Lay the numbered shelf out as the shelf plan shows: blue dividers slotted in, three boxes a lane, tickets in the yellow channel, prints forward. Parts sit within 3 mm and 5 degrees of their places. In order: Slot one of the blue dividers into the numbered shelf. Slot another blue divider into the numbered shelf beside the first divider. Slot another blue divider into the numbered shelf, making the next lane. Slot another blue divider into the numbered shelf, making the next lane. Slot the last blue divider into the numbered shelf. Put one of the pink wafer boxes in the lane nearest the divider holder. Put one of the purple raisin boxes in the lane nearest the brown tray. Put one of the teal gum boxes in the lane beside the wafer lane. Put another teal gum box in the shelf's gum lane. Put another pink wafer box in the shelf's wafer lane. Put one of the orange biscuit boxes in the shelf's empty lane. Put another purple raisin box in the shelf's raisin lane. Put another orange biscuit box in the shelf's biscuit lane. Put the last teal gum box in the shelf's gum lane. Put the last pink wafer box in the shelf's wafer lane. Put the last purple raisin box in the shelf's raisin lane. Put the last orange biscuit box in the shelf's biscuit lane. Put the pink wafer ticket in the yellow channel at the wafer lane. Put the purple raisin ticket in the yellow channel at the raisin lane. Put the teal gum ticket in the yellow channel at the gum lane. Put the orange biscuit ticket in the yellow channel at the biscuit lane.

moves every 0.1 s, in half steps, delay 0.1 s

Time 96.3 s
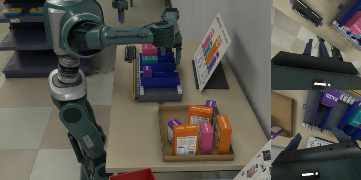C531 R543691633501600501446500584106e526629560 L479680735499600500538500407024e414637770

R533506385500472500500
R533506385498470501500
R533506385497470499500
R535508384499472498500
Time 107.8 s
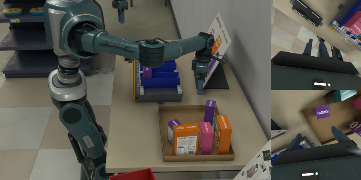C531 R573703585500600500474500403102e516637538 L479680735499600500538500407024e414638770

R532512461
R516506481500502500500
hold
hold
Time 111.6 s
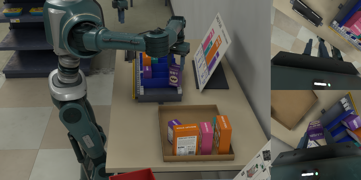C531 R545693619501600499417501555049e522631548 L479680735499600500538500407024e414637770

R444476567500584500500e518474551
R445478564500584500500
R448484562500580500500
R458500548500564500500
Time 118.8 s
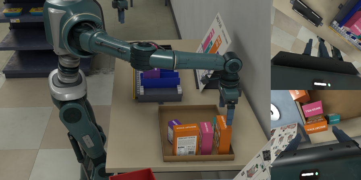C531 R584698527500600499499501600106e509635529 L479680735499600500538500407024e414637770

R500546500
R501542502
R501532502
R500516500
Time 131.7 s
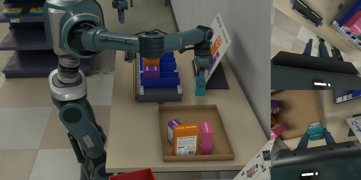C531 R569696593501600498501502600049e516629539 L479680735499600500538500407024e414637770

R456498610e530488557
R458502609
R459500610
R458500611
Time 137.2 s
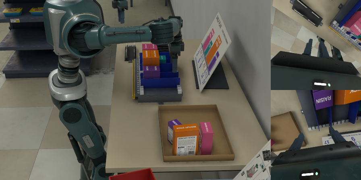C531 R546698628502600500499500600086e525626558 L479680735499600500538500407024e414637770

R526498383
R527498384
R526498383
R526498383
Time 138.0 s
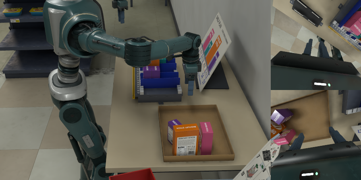C531 R557698575501600500499500600086e503630524 L479680735499600500538500407024e414637770

R527498384
R526498383
R526500383
R525502388
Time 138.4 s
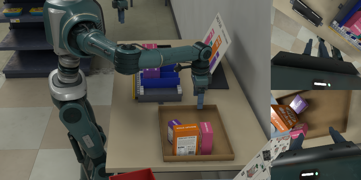C531 R563697549500600500499500600086e495633518 L479680735499600500538500407024e414637770

R521506410
R514514439
R507516468
R503508491
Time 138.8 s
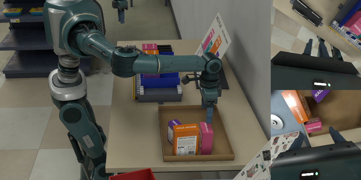C531 R567699529500600500499500600086e494635517 L479680735499600500538500407024e414637770

hold
hold
hold
hold
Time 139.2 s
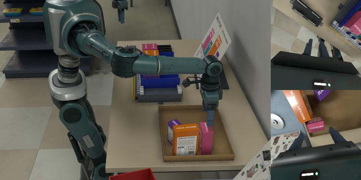C531 R568700528500600499499501600086e494635517 L479680735499600500538500407024e414637770

R502518499
R502538499
R499552498e510500508
R500554500e512502507
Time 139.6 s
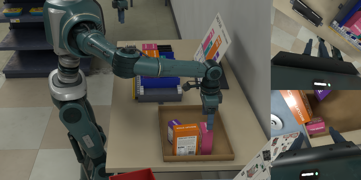C531 R568705528500600499499501600086e495636517 L479680735499600500538500407024e414637770

R501546502500500500500
R500536500
R500518500
R500506500
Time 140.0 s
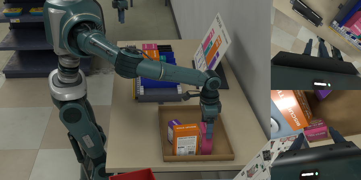C531 R568715528500600499499501600086e497637519 L479680735499600500537500407024e414637770

hold
hold
R500500500500500500479
hold
hold
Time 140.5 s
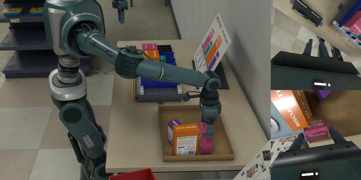C531 R568715528500600499499501600082e497637519 L479680735499600500538500407024e414637770

hold
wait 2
R500496500
R500480500
R500458500
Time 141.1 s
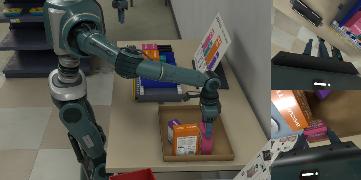C531 R568715528500600499499501600069e497637519 L479680735499600500538500407024e414637770

R500426500
R498402501
R498390511
R496392527
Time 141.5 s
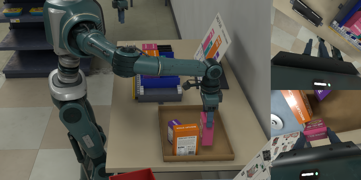C531 R568700528500600499499501600069e494634517 L479680735499600500538500407024e414637770

R487424562
R482458597
R479480614e516482513
R477486618
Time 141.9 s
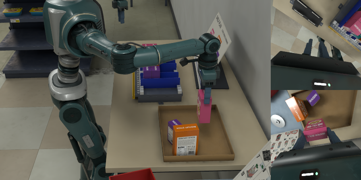C531 R565683541500600499499501600069e494631517 L479680734499600500538500407024e414637770

R477488618
R477488618
R478488620
R477490618
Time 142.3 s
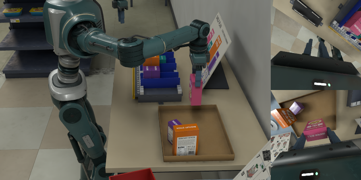C531 R561680567501600499499501600069e500627522 L479680734499600500538500407024e414637770

R477490618e543470548
R477488618
R478486617
R478488617
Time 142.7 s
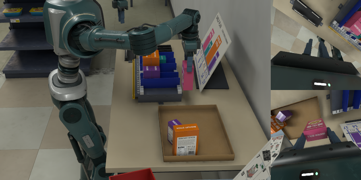C531 R556677593501600499499501600069e510621534 L479680735499600500538500407024e414637770

R478488617
R478488617
R477488615e533474591
R478488617e529476599
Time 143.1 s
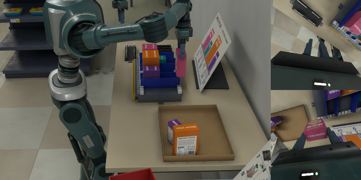C531 R551675619501600499499501600069e520617551 L479680735499600500538500407024e414637770

R478488617
R478488617
R477488615
R477486615
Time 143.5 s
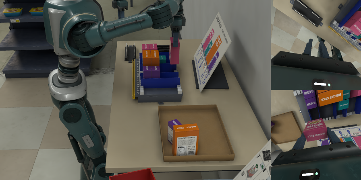C531 R546672645500600499499501600069e525613573 L479680735499600500538500407024e414637770

R478488617
R478488617
R478488617
R480490616
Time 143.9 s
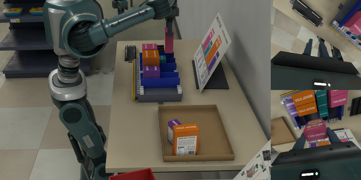C531 R541669671500600499499501600069e524613598 L479680735499600500538500407024e414637770

R479504614
R482524602
R490560563
R498588526
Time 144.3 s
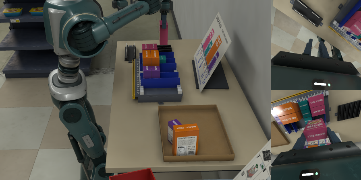C531 R536670695500600499499501600069e515618624 L479680735499600500538500407024e414637770

R504580502
R502554499
R502526499
hold
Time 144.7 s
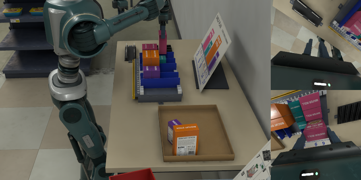C531 R536686699501600500499500600069e515626627 L479680734499600500537500407024e414637770

hold
hold
R496510498
R493520497
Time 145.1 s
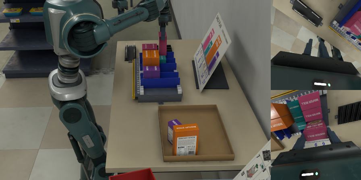C531 R536688699501600500499500600069e515627627 L479680735499600500538500407024e414637770

R496528498
R500534500
R502542499
R500546500
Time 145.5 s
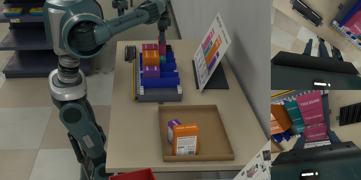C531 R535695698501600499499501600069e516629626 L479680735499600500538500407024e414637770

R497540499
R496530501
R496520501
R496514501
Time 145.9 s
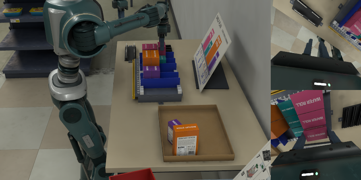C531 R535703698501600499499501600069e516634627 L479680735499600500538500407024e414637770

R497506499
hold
hold
R500500500501500502513
hold
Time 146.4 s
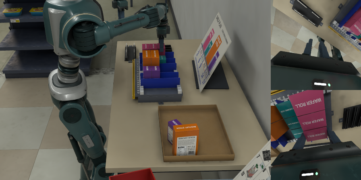C531 R534704698501600499499501600069e516635627 L479680735499600500538500407024e414637770

hold
hold
R500496500
R500480500
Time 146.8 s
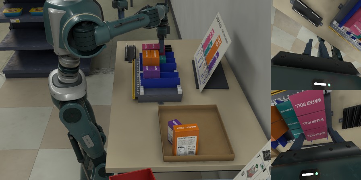C531 R534704698500600500499500600082e516635627 L479680735499600500538500407024e414637770

R502456499
R502424492
R500408476500498500500
R502436436500494500500
